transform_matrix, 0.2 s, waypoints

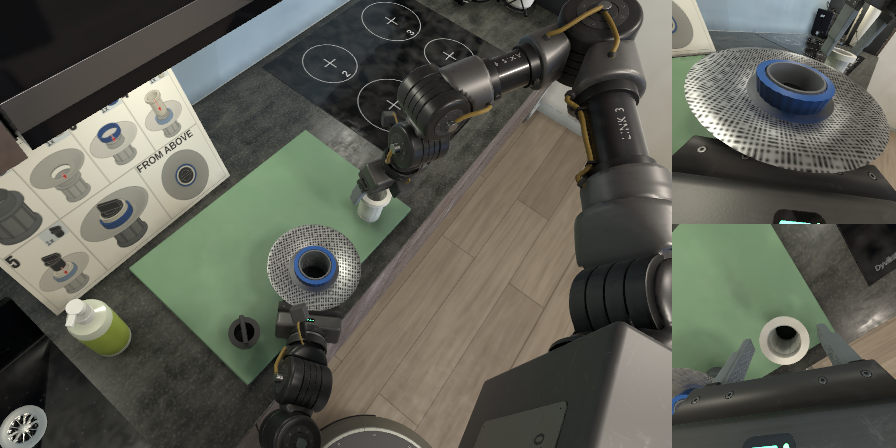R 420 -454 1009, 21 -12 -97, -51 -86 0, 88. L 432 -244 947, 45 -86 -26, -89 -46 0, 66. Camera 305 58 1722, 17 -48 -86, -85 -52 12
right matrix: 0.833 -0.513 0.208 0.420 -0.499 -0.858 -0.120 -0.454 0.240 -0.004 -0.971 1.009; gripper: 0.088
left matrix: 0.118 -0.887 0.446 0.432 -0.230 -0.461 -0.857 -0.244 0.966 -0.001 -0.258 0.947; gripper: 0.066

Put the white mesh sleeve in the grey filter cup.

right matrix: 0.832 -0.513 0.212 0.420 -0.497 -0.858 -0.127 -0.454 0.247 0.000 -0.969 1.009; gripper: 0.061
left matrix: 0.119 -0.887 0.445 0.432 -0.229 -0.461 -0.857 -0.244 0.966 0.000 -0.258 0.947; gripper: 0.050
